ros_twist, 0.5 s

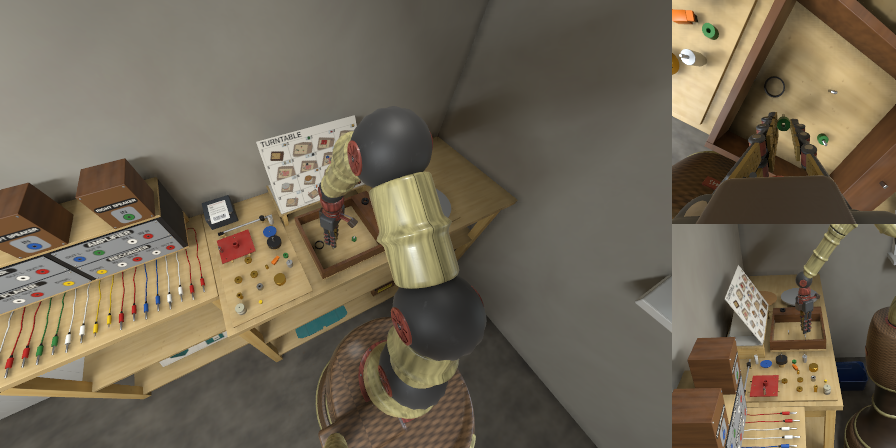R 527 -42 89, 0 0 -100, 60 -80 0, 20. Base. Camera 45 161 899, 54 -24 -80, -41 -91 0

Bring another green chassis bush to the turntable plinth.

twist: {linear: {x: -0.001, y: 0.000, z: -0.028}, angular: {x: 0.00, y: 0.00, z: 0.00}}
gripper: {position: 0.000}
cmd_vel: {linear: {x: 0.000, y: 0.000}, angular: {z: 0.000}}
